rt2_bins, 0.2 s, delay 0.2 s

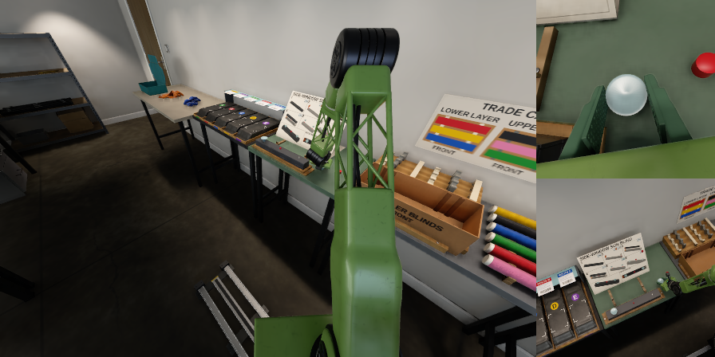R 905 -175 922, 60 -39 -70, -55 -84 0, 44. Base. Camera 26 191 1558, 77 -3 -63, -4 -100 0

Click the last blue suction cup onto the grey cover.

0 134 149 147 128 128 133 165 128 128 128
